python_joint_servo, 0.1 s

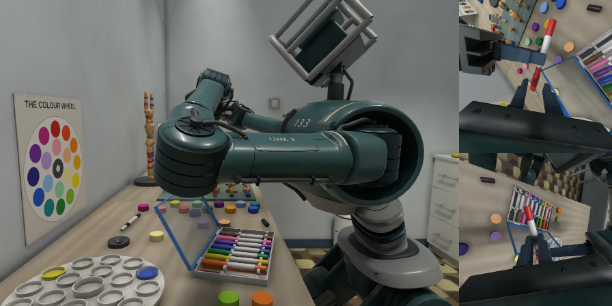R joints 105 55 -85 118 135 -74 -137, 329 -92 212, -25 58 -77, -27 73 63, 11. L joints 91 27 -65 121 -95 76 -61, 367 -50 229, 24 -59 -77, -30 71 -64, 30. Torso joints 269. Base. Camera 289 728 331, -1 -99 -13, -100 1 1
right.servo_j([1.825, 0.956, -1.491, 2.062, 2.348, -1.290, -2.400])
right.gripper.move(0.011)
left.servo_j([1.588, 0.464, -1.134, 2.119, -1.650, 1.333, -1.062])
left.gripper.move(0.030)
torso.move(0.269)
base.move(0.000, 0.000, 0.000)

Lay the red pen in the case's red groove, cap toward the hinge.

right.servo_j([1.891, 0.849, -1.537, 2.095, 2.283, -1.209, -2.198])
right.gripper.move(0.000)
left.servo_j([1.567, 0.612, -1.066, 2.165, -1.554, 1.348, -1.160])
left.gripper.move(0.034)
